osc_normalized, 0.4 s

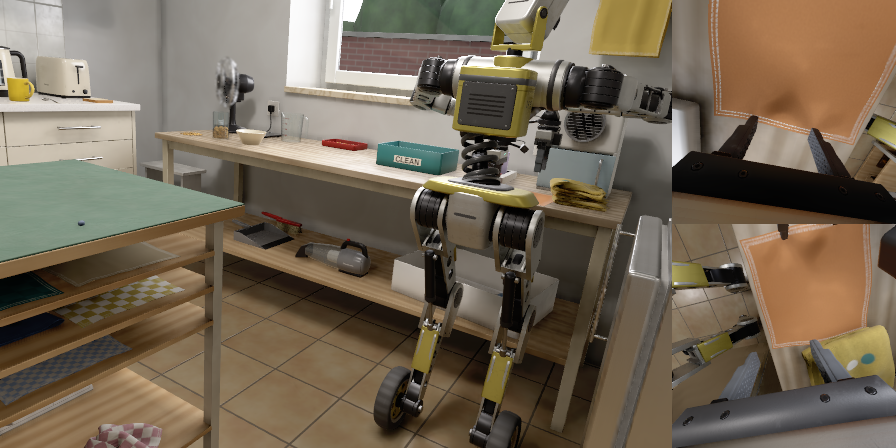R 330 -61 897, 0 0 -100, 100 4 0, 70. L 401 102 807, 0 0 -100, -100 -4 0, 70. Base. Camera -1394 -414 1121, 81 52 -28, 56 -82 8

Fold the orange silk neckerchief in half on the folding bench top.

[0.000, 0.000, 0.000, 0.000, 0.000, 0.000, -0.28, 0.010, -0.004, -0.071, 0.000, 0.000, 0.000, -0.27, 0.000, 0.000, 0.000]
